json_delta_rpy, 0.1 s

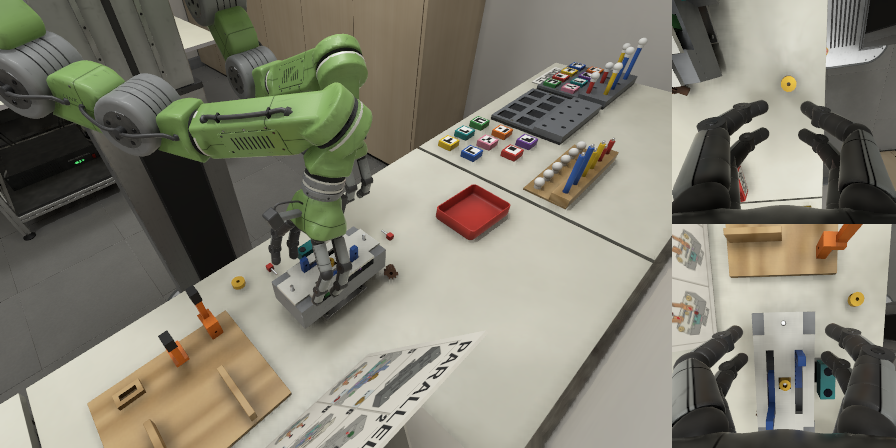R 517 -5 101, 0 -33 -94, -100 0 0, 92, tips 19 -54 147, 18 54 146, -18 54 147, -18 -54 147. L 391 198 89, 0 0 -100, -99 15 0, 35, tips 18 26 146, 18 -25 146, -18 -26 147, -18 26 146. Base. Camera 857 -203 582, -56 45 -69, 66 75 -6

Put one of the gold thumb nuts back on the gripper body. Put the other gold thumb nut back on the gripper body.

{"right": {"position": {"x": -3.4, "y": -2.3, "z": 9.9}, "rotation": {"roll": 0.7, "pitch": -0.1, "yaw": 1.5}, "grip": 0.72, "thumb": {"thumb_x": 0.0, "thumb_y": 1.0, "thumb_z": -0.1}}, "left": {"position": {"x": -2.9, "y": -1.6, "z": -5.3}, "rotation": {"roll": 0.0, "pitch": 0.1, "yaw": 4.2}}}
